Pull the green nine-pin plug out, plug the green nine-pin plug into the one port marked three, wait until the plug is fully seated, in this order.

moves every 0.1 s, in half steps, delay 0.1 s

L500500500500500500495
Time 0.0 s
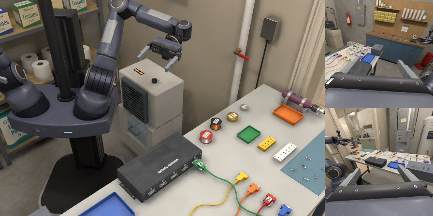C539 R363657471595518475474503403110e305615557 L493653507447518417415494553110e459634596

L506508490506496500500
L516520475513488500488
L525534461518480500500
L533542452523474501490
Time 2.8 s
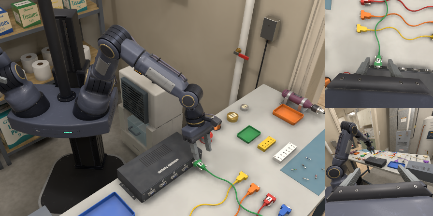C539 R363657471595519475474503403110e305615557 L539715452522594475425500434053e463625497

hold
L500498503
L500498503500500500497
L497512503
L492534506
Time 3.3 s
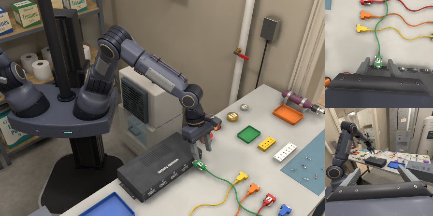C539 R363657471595519475474503403110e305615557 L539715452522594475425500434053e463626497

L492548506
L495552506
L498548506
L497546503
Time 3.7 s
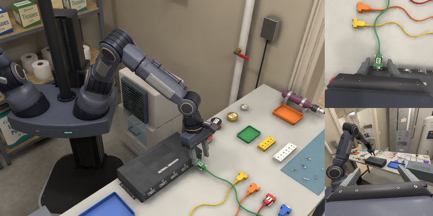C539 R363657471595519475474503403110e305615557 L538726453522595476425500434050e466629494

L499532502498500499500
L500520503498500499497
L497510503500500500497
L499504502500500500497
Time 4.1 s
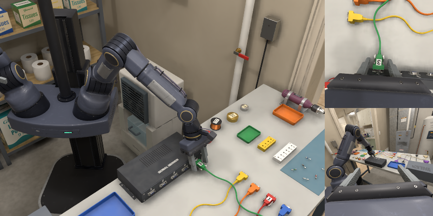C539 R363657471595519475474503403110e305615557 L538733453522594475425500434050e467631493

hold
L500498503500500500460
L500498503500500500460
L500498503500500500467
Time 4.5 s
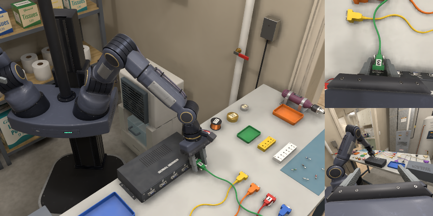C539 R363657471595519475474503403110e305615557 L538733453522594475425500434031e468631492

L499498502
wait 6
L497496503
hold
hold
hold
L500496500
L503496497
L506496492
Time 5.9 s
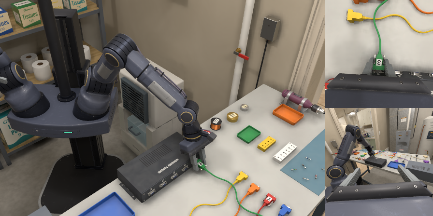C539 R363657471595519475474503403110e305615557 L538733453522595476425500434031e468631492

L510496488
L514494483
L517494480
L513494485
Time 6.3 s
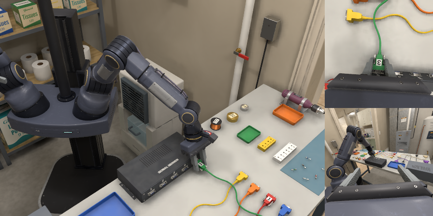C539 R363657471595519475474503403110e305615557 L540733451522595476425500434031e468633491

hold
hold
hold
hold
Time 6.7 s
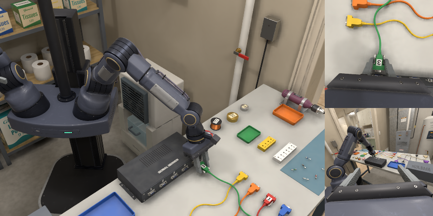C539 R363657471595519475474503403110e305615557 L541733450522594475425500434031e468633490

hold
hold
L499498504
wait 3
L483498483
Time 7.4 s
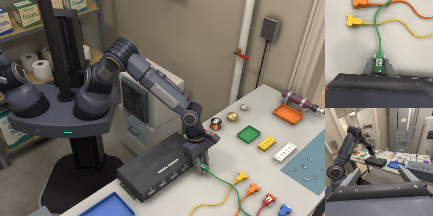C539 R363657471595519475474503403110e305615557 L541733450522594475425500434031e469633490

L464500462
L449500449
L442498448
L438498450
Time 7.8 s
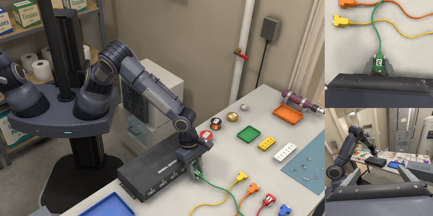C539 R363657471595519475474503403110e305615557 L531733440522594475425500434031e462633486

L439498454
L455498470
L468498486
L483500499
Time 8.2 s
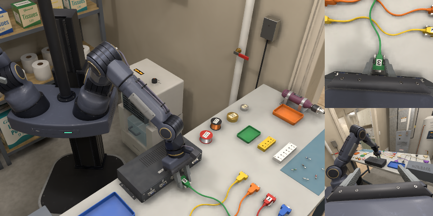C539 R363657471595519475474503403110e305615557 L521733433522594475425500434031e454633483

L490500505
L495498506
L496496505
hold
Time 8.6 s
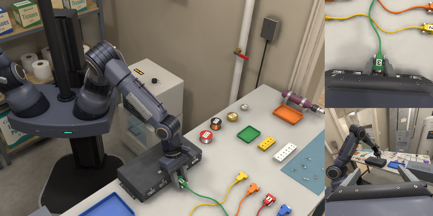C539 R363657471595519475474503403110e305615557 L520733434522594475425500434031e454632484

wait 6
L497500503
L496500505
L495498506
L494498508
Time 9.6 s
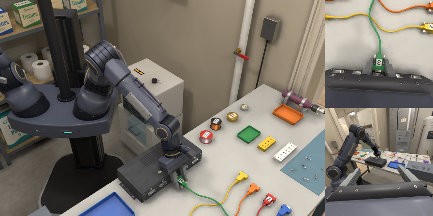C539 R363657471595519475474503403110e305615557 L519733434522594475425500434031e453632484

L491500511
L487500515
L484500518
L482500521
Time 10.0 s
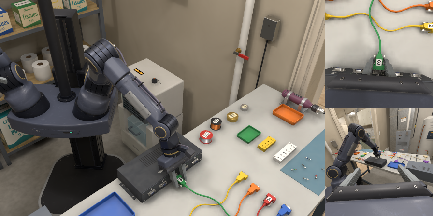C539 R363657471595519475474503403110e305615557 L518733435523594474425500434031e453631486

hold
hold
L491500511
L496500505
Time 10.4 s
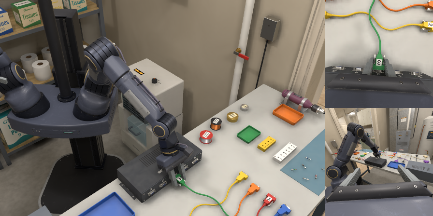C539 R363657471595519475474503403110e305615558 L518733435523594474425500434031e453630486

L499500502
R499500502 L503500497
hold
hold
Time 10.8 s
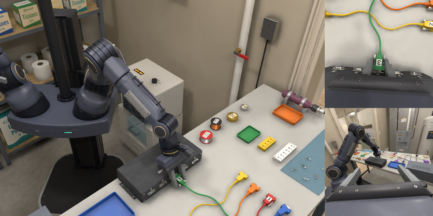C539 R363657471595518475474503403110e305615557 L518733435521595476425500434031e453631485

hold
L502500501
L500500503498500499517
hold
hold
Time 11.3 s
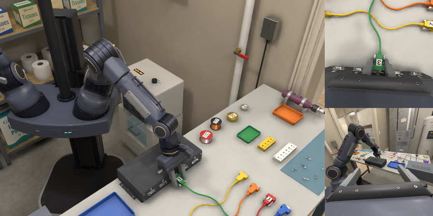C539 R363657471595519475474503403110e305615557 L518733435522594475425500434039e453631485

L500498500
L499494502
L499478502
L500460503
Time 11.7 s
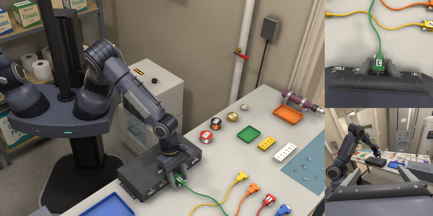C539 R363657471595519475474503403110e305615557 L518733435522594475425500434048e452630486

L499436504
L496420505e471476522
L494412508e467476524
L491414511e465478523
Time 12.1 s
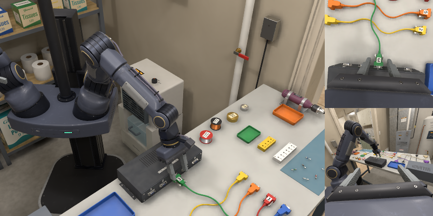C539 R363657471595519475474503403110e305615557 L518718436522594475425500434048e447625491

L492434509e470486514
L494458508e481494507
L496480505e492498504
Le497500500
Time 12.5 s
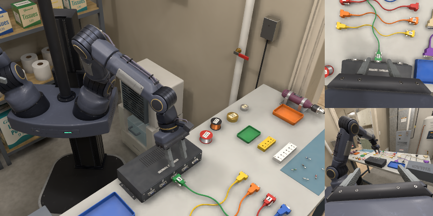C539 R363657471595519475474503403110e305615557 L516706438522594475425500434048e442623494

hold
hold
hold
hold
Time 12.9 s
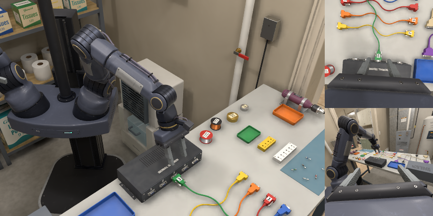C539 R363657471595519475474503403110e305615557 L516706438522594475425500434048e442623494

hold
hold
hold
hold
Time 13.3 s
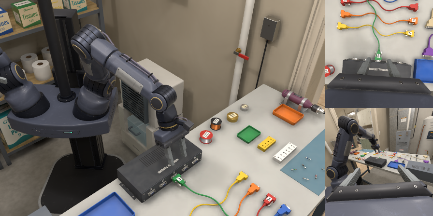C539 R363657471595519475474503403110e305615557 L516706438522594475425500434048e442623493

hold
hold
hold
hold
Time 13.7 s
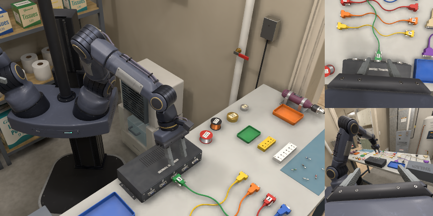C539 R363657471595519475474503403110e305615557 L516706438522594475425500434048e442623493

hold
hold
hold
hold
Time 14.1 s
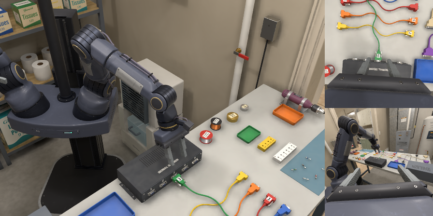C539 R363657471595519475474503403110e305615557 L516706438522594475425500434048e442623493

done
